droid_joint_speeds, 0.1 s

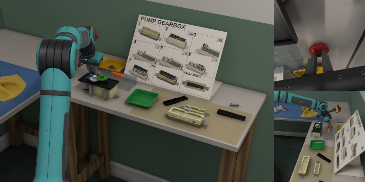R joints -31 25 85 -9 49 22, 846 450 25, 37 9 -93, -24 97 0, 14. Camera -618 -743 986, 73 47 -49, 56 -83 3

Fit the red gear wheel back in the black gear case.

[0.02, -0.10, -0.14, 0.04, 0.24, -0.07, 1.00]
